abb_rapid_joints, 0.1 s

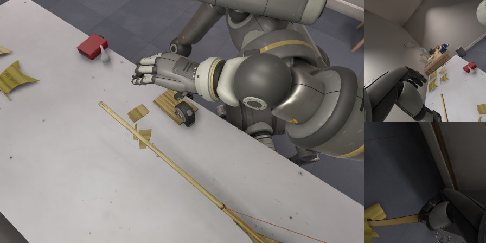R joints 88 7 -119 61 0 -53 68, 568 -24 284, 11 -46 -88, 75 62 -23, 0, tips 13 34 103, 18 43 105, 3 42 105, -10 38 102, -23 40 92. L joints 103 121 -16 129 141 -42 -11, 572 272 1092, 38 -26 -89, -74 50 -45, 66, tips 12 0 104, 18 -79 105, 4 -78 106, -11 -79 102, -23 -80 90. Torso joints 13. Camera 578 566 1466, -8 -48 -87, -99 14 1
T_ROB_R: MoveAbsJ [88.4,7.3,-118.6,61.4,-0.5,-53.1,68.3], vmax, fine, tool0;
T_ROB_R: g_MoveTo 0.0;
T_ROB_R: Set_thumb [13.0,34.2,103.5];
T_ROB_R: Set_index [17.5,42.8,104.9];
T_ROB_R: Set_middle [3.4,41.7,105.2];
T_ROB_R: Set_ring [-10.4,37.9,102.5];
T_ROB_R: Set_little [-23.3,39.9,91.7];
T_ROB_L: MoveAbsJ [102.8,121.1,-15.5,128.6,141.3,-42.0,-11.1], vmax, fine, tool0;
T_ROB_L: g_MoveTo 66.0;
T_ROB_L: Set_thumb [12.2,0.2,104.3];
T_ROB_L: Set_index [17.7,-78.7,105.4];
T_ROB_L: Set_middle [3.6,-78.1,105.5];
T_ROB_L: Set_ring [-10.7,-78.6,102.0];
T_ROB_L: Set_little [-23.1,-80.1,89.8];
Set_torso [12.7];

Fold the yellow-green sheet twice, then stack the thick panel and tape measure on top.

T_ROB_R: MoveAbsJ [87.5,6.6,-118.6,59.1,-0.9,-51.3,68.2], vmax, fine, tool0;
T_ROB_R: Set_thumb [15.3,64.1,86.2];
T_ROB_R: Set_index [15.2,16.5,87.3];
T_ROB_R: Set_middle [4.8,26.2,94.6];
T_ROB_R: Set_ring [-10.4,37.8,102.5];
T_ROB_L: g_MoveTo 66.1;
T_ROB_L: Set_index [17.7,-78.9,105.4];
T_ROB_L: Set_middle [3.7,-78.3,105.5];
T_ROB_L: Set_ring [-10.7,-78.7,102.0];
T_ROB_L: Set_little [-22.9,-80.0,89.6];
